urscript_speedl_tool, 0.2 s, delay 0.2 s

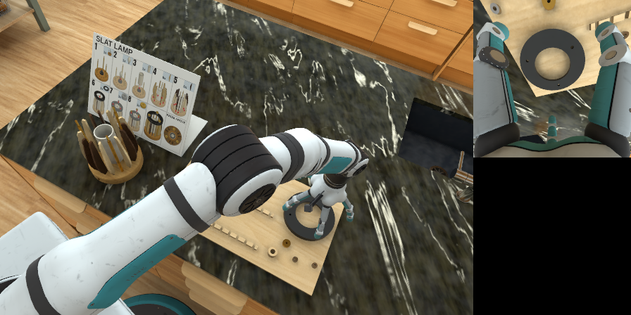R 302 847 406, -1 100 0, 15 0 99, 158, tips 0 -100 141, 95 -31 141, 58 81 140, -58 80 141, -95 -31 141. Base. Camera 954, 6 83 55, 100 -7 0

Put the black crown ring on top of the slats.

speedl(in_tool([0.000, 0.000, 0.014, 0.00, 0.00, 0.00]), a=5)
rq_move(0)
set_thumb([0.000, 0.000, 0.000])
set_index([0.000, 0.000, 0.000])
set_middle([0.000, 0.000, 0.000])
set_ring([0.000, 0.000, 0.000])
set_little([0.000, 0.000, 0.000])
set_base([0.000, 0.000, 0.00])
